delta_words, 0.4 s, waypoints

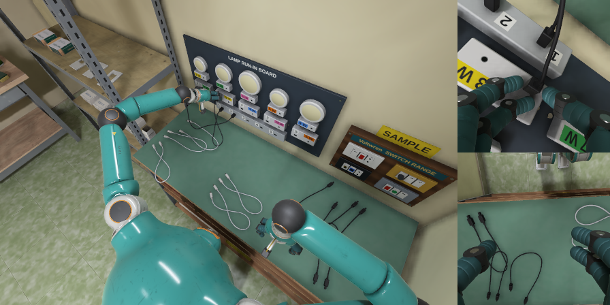R 95 741 164, 0 100 0, -79 0 61, 80, tips 0 -49 146, 12 47 146, -12 47 146. L -125 809 873, 50 65 57, -86 42 28, 13, tips 0 17 144, 12 -19 146, -12 -6 144. Base. Camera 1024, -6 83 55, 100 7 0

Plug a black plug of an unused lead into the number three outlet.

R right 0 open 1t500500500i500501500m500501500 L left 2 up 2 near 1 open 14t500505501i500498500m500481503
